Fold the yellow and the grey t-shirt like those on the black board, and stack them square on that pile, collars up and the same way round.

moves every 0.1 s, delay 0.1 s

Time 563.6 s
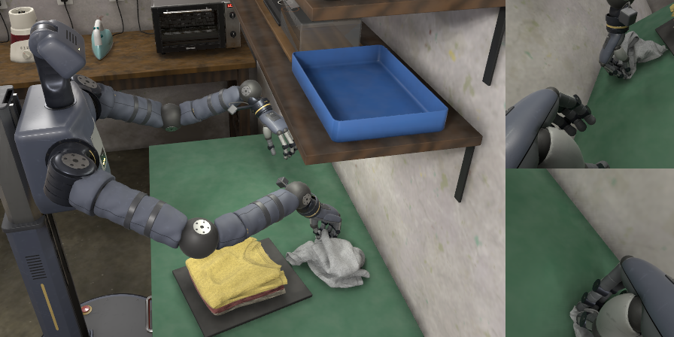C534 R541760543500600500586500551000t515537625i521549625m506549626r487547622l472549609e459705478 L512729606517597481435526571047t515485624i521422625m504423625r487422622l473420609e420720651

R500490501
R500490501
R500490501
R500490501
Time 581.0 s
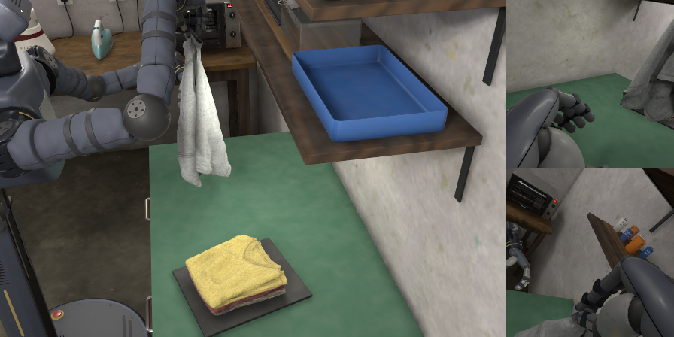C534 R451620587508595530526469591000t514537625i521549625m507549626r487547622l472549609e438631487 L437710656490555417405519525057t515489624i521417625m504417625r487417622l472414609e349701671

R500500497500489500500 L501503497491494505500
R500500498500489500500 L501503496491494505500
R500499498500489500500 L502503495491494505500
R500499498500489500500 L502503495491494505500
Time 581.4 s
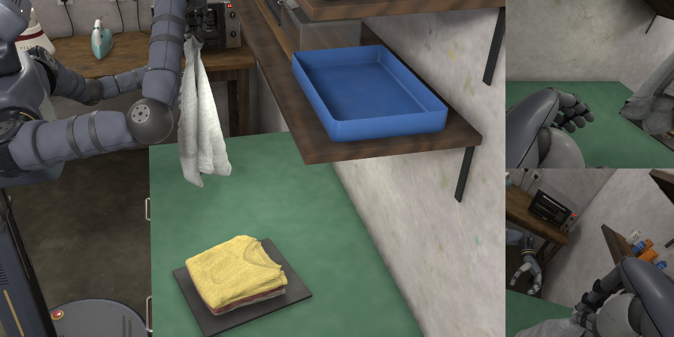C534 R451620586503595531511469594000t514537625i521549625m507549626r487547622l472549609e439634489 L438711655494543410402514514057t515489624i521417625m504417625r487417622l472414609e347704669

R500500498500489500500 L502503496491494505500
R500500498500488500500 L501503496491494504500e490506497
R500500498500488500500 L501503495490493504500e490506496
R500500498500489500500 L502503495490493504500
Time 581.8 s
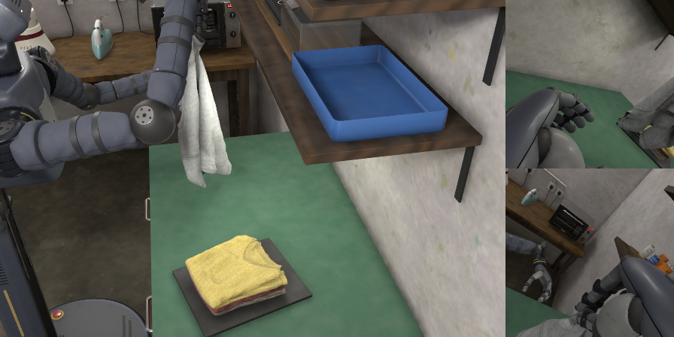C534 R451620585498595531494469595000t514537625i521549625m507549626r487547622l472549609e440636492 L439712653500529404400508503057t515489624i521417625m504417625r487417622l472414609e344707667

R500500498500489500500 L502503495490493503500
R500500498500489500500 L501503495491494503500
R500499498500491500500 L501503495492495503500
R500500499500494500500 L501502496494496502500
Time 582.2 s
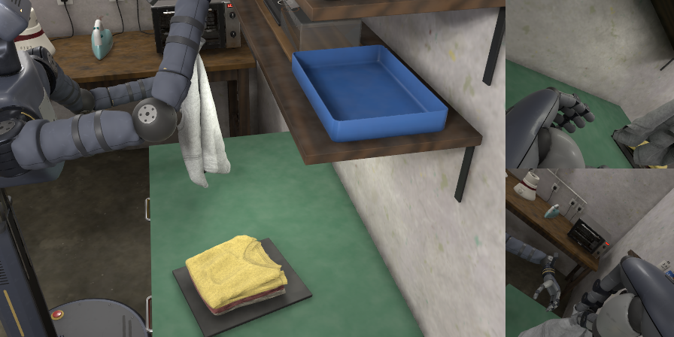C534 R451620584493595531478469592000t514537625i521549625m507549626r487547622l472549609e440636496 L440713650509515402400503492057t515489624i521417625m504417625r487417622l472414609e340710664

R500500499499496500500 L501501498496497501500
R500500499499497500500
hold
hold
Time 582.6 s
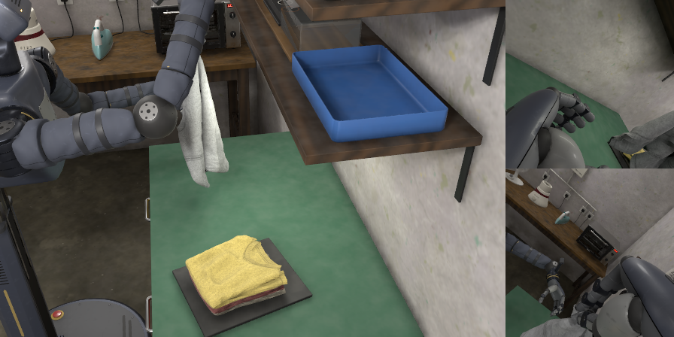C534 R451620584491595529471469591000t514537625i521549625m507550626r487547622l472549609e440636498 L441713649513509401401500487057t515489624i521417625m504417625r487417622l472414609e338712662

hold
hold
hold
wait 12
R499499500 L498500497503499497500t500497500i500502500m500503500r500502500l500503500
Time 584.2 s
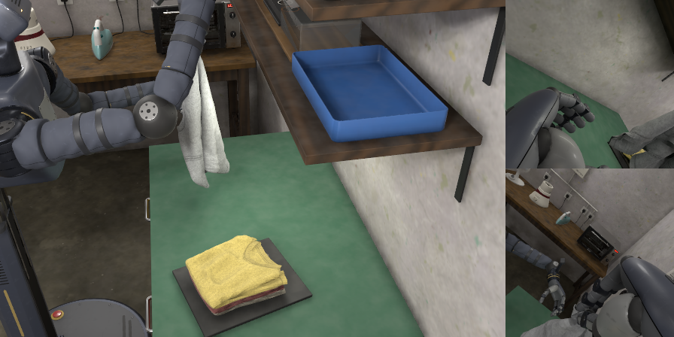C534 R451620584491595529471469591000t514537625i521549625m507550626r487547622l472549609e440636498 L441713649513509401401500487057t515489624i521417625m504417625r487417622l472414609e338712662

R499498500 L495500495507499494500t501493499i500503500m500501500
R499497499 L492500493510499492500t500498500i500502500m500502500l500502500
R500497499 L491500491513499490500t500493500i500504500m500502500
R500497500 L490501490514499488500t500502500i499500500m500501500
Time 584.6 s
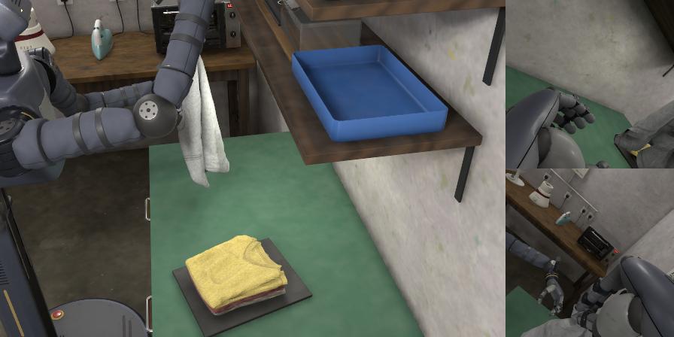C534 R450619584490595529471469591000t514537625i521549625m507550626r487547622l472549609e440636498 L439714647516519403402511486051t515485624i521420625m504419625r487419622l472417609e335713661

L491501489514499488500t500502500i500499500
R499498500 L491501489514499488500
R499497499 L491501489514500488500
R500497499 L491501488513500489500
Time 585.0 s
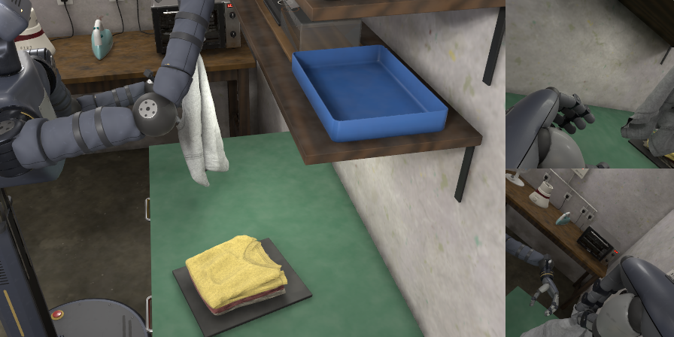C534 R450619584490595529471469591000t514537625i521549625m507550626r487547622l472549609e440635499 L435715643522537410406531490052t515486624i521420625m504420625r487419622l472417609e329715659

R500497500 L491500487513499489500
R500497500 L491501487513499489500
R500497500 L492501487513500489500
R500497500 L493501486513500489500
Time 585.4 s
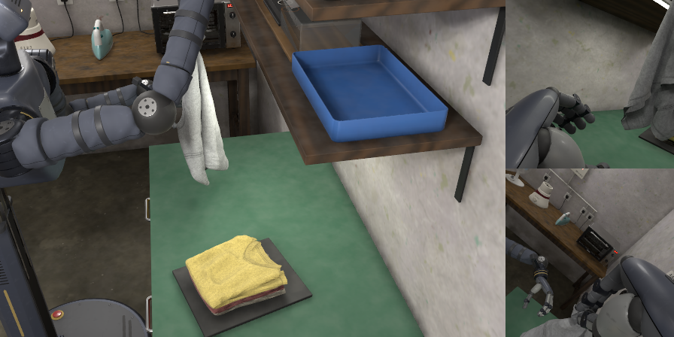C534 R451617584491595529471469591000t514537625i521549625m507550626r487547622l472549609e439634499 L432716637530550419412548497052t515486624i521419625m504420625r487419622l472417609e323718655

R500497499e499496497 L493500487513499489500e488503493
L493501486512500490500
R499498499 L493501486512500490500
R499497500 L494501486512500490500
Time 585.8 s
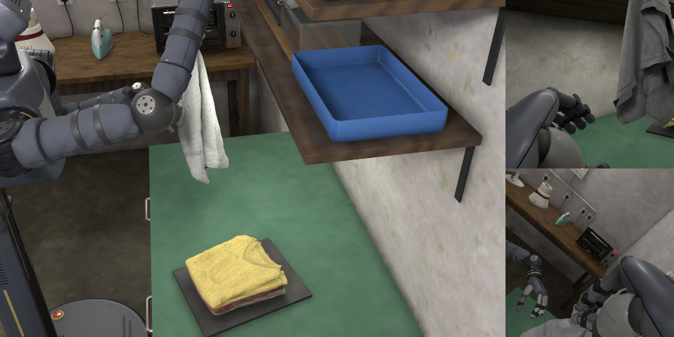C534 R451616583490595529471469591000t514537625i521549625m507550626r487547622l472549609e439633499 L429717632539560430421561508052t515487624i521419625m504420625r487419622l472417609e318719651

R500497500 L494501485513500491500
R500497500 L495500485513499491500
R500497500 L495501485512499492500
R500497500 L496501485512500492500
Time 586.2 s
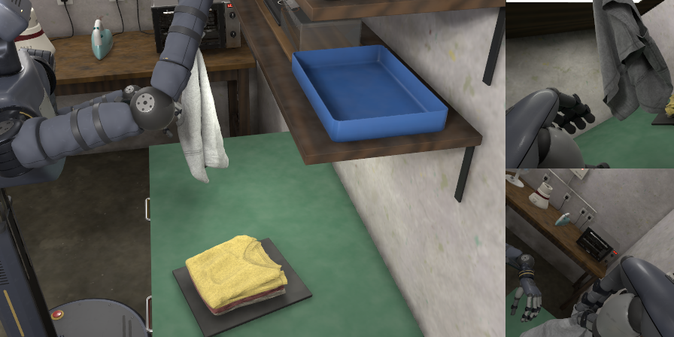C534 R450615584490595529471469591000t514537625i521549625m507550626r487547622l472549609e439632499 L427717626549566443430569520052t515487624i521419625m504420625r487419622l472417609e314721646

R500498500 L496500485512500492500
R500498500 L497500485512500492500
R500497500 L497501484512500493500
R500497500 L498500484513499494500
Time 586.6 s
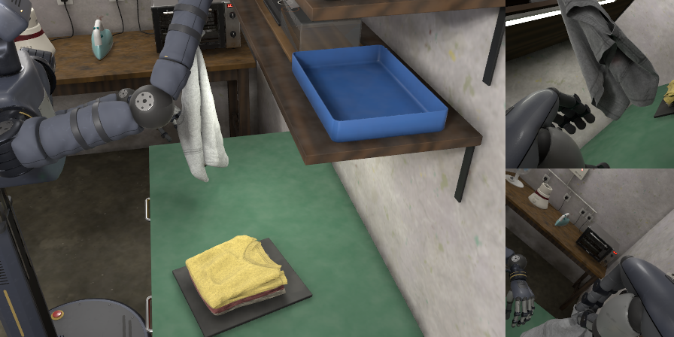C534 R451614584490595529471469591000t514537625i521549625m507550626r487547622l472549609e439631500 L426718620557570457438571533052t515487624i521419625m504420625r487419622l472417609e310722643

R499497500 L498500485512499494500
L498500492507500496500
L499500497
hold
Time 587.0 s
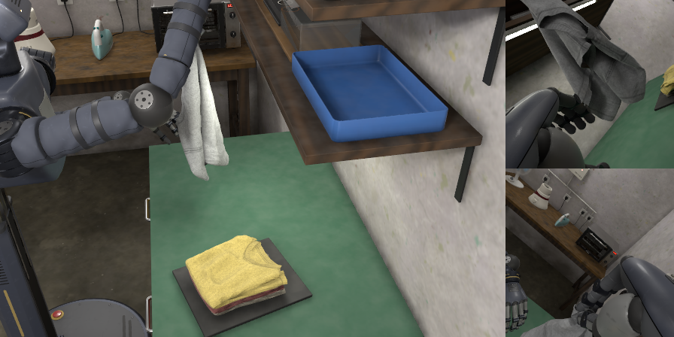C534 R450613584491595529471469591000t514537625i521549625m507550626r487547622l472549609e438630500 L426718615562571467443570543052t515487624i521419625m504420625r487419622l472417609e308722641

hold
R500499499 L500500493505500497500
R500498499 L499501486511499494500
R500497499 L498501482513499493500
R500497499 L498500482512500493500
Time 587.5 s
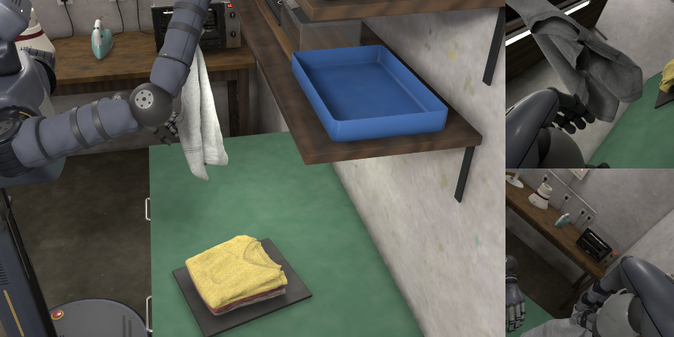C534 R451613584490595529471469591000t514537625i521549625m507550626r487547622l472549609e438630500 L426718613565571473445569548052t515487624i521419625m504420625r487419622l472417609e307723639

R499497500 L499500482512501493500
R499497501 L499501482513501492500
L499501481513500492500
R500498500 L499501481513500492500
